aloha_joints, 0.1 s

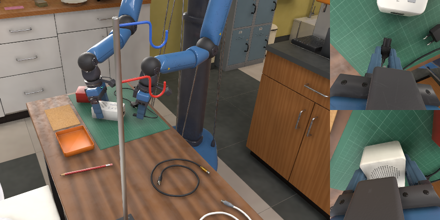R joints -13 26 61 11 -90 77, 554 -65 24, -9 18 -98, -90 -43 0, 74. L joints -12 8 89 8 -91 -54, 491 93 36, 7 -16 -98, -92 -39 0, 19. Torso joints 726. Base. Camera 1334 776 748, -70 -47 -54, -57 82 3
[-0.217, 0.134, 1.559, 0.140, -1.590, -0.940, 0.20, -0.219, 0.453, 1.059, 0.200, -1.565, 1.337, 0.79, 0.726, 0.000, 0.000, 0.000]

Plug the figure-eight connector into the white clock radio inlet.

[-0.274, 0.146, 1.531, 0.131, -1.560, -0.845, 0.00, -0.219, 0.454, 1.054, 0.200, -1.560, 1.336, 0.68, 0.726, 0.000, 0.000, 0.001]
